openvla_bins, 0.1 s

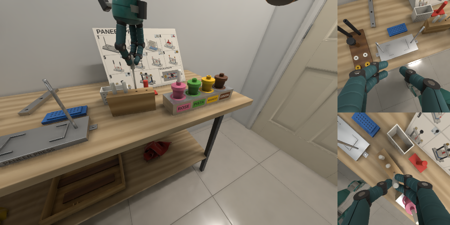R -114 -161 342, -15 77 62, 32 -56 77, 3, tips 0 -10 144, 12 10 146, -12 9 145. L -374 -35 85, -3 50 86, 100 -3 6, 24, tips 0 21 145, 12 -20 147, -12 -20 146. Base. Head -27 36. Camera 255, 0 -81 -59

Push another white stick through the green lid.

137 116 122 128 134 131 0 128 128 128 128 128 128 128 128 128 128 128 128 128 128 128 48 128 128 128 128 128 128 128 128 128 128 128 128 128 128
